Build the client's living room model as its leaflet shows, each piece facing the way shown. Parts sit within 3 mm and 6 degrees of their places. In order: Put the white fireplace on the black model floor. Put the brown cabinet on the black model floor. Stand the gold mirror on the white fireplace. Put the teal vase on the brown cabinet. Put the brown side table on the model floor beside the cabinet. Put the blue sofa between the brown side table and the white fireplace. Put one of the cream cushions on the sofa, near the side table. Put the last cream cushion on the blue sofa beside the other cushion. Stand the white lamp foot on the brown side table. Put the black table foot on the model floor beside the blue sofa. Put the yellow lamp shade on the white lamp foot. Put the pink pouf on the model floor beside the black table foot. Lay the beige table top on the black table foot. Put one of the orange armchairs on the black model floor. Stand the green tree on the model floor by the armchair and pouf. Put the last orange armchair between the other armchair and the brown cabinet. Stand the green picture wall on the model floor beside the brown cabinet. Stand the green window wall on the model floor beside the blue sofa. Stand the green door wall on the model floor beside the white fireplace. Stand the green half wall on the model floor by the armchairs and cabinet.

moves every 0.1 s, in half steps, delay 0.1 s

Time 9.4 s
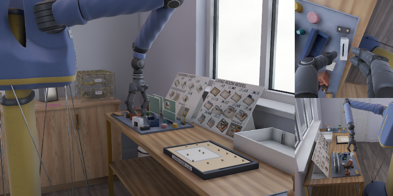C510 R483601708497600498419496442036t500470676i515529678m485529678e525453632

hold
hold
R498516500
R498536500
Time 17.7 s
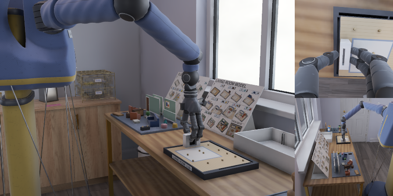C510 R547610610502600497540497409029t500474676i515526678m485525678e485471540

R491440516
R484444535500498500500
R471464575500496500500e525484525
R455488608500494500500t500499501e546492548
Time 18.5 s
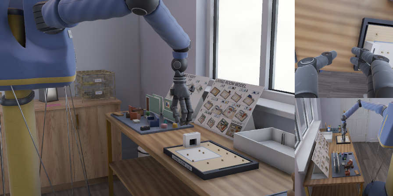C510 R536598639502600497545496411038t500469677i515530678m485529678e496465552

R449498624502494500500e558506589
R447498626502494502500e556510592
R449496626500494502500e556508600
R449498626500494500500e553510608
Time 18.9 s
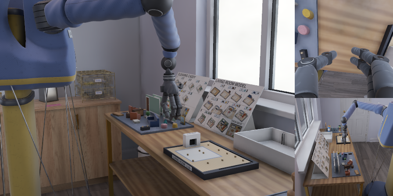C510 R525598665502600497549496413038t500469677i515530678m485529678e509466572

R449498626502494500500e545510608
R447498624502494500500
R447496622500494500500
R449494624500494500500
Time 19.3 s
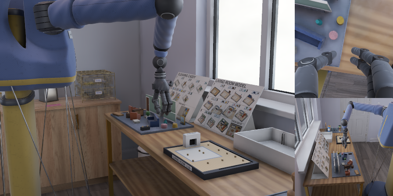C510 R514598692502600497552497415038t500469677i515530678m485529678e520468597

R447500626500494502500e527514627
R449498626500494500500e521510625
R449498624502494500500e510510629
R447500624502494500500
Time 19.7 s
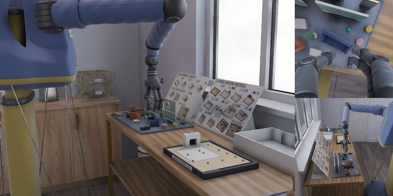C510 R504598718502600497556496417038t500469677i515530678m485529678e526469626

R449496624502494500500
R449494624500494500500
R447500624500494500500
R447498626502494500500
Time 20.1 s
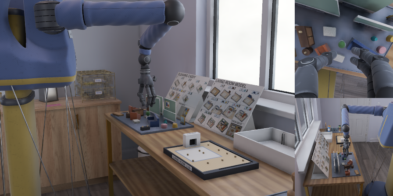C510 R493598745502600497560497420038t500469677i515530678m485529678e526472655

R449498622502494498500
R453500614500494498500e469506617
R464514583e474492591
R480526545502498500500e484482557
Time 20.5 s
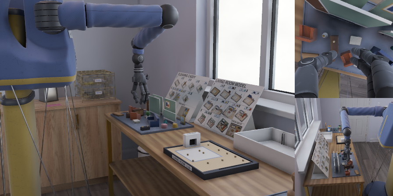C510 R483598771502600497563496423038t500469677i515530678m485529678e521474682

R493520516e491488522
hold
R500496498
hold
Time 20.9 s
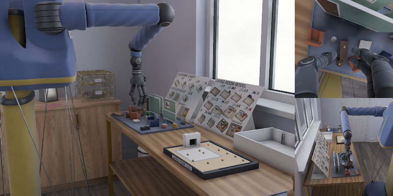C510 R481602777502600497564496423038t500469677i515530678m485529678e518471690

hold
hold
hold
R496500498
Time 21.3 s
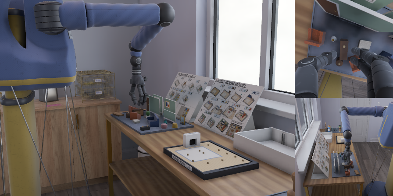C510 R481602777502600498564497423038t500469677i515530678m485529678e518471689

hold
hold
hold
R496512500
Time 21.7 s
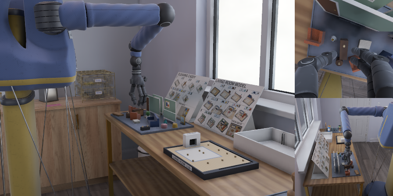C510 R480602776502600498564497423038t500469677i515530678m485529678e518472689

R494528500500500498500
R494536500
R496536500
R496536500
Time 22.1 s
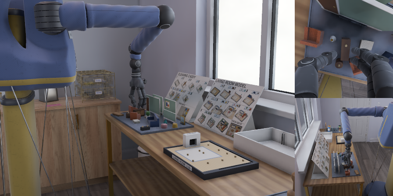C510 R480607776503600498564497423038t500469677i515530678m485529678e518475690

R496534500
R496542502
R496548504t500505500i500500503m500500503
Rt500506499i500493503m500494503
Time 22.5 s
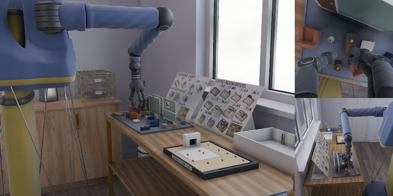C510 R480610775505600496564494423036t500469677i515527675m485527675e517477692

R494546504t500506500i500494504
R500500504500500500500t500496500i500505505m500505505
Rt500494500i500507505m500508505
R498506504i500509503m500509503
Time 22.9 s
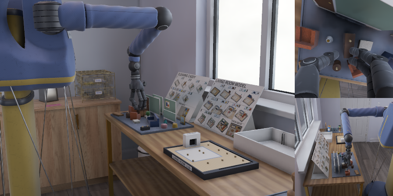C510 R481610775507600493563490423028t500474677i515524677m485524677e515476696

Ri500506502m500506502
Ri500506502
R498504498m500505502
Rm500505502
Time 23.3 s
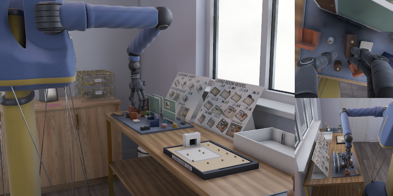C510 R481610776507600494563491423038t500468677i515529678m485529678e516475695

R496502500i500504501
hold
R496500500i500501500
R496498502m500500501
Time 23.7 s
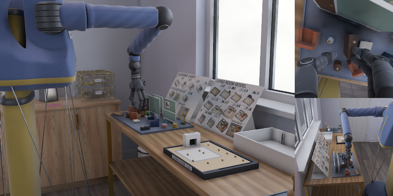C510 R481609776507600494563491423043t500468677i515534679m485533679e516475694

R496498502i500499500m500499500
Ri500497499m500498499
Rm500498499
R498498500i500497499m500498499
